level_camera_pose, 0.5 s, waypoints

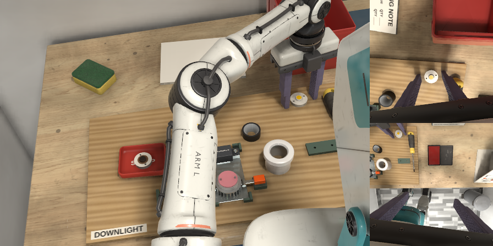R 368 608 493, 0 100 0, 100 0 -6, 128. L 168 845 754, 0 100 0, 95 0 31, 58. Camera 871, -8 77 64, 99 11 0
R592652373500600500600500494128 L542711438500600500595500531058

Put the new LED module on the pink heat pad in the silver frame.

L542711438500600500595500531022
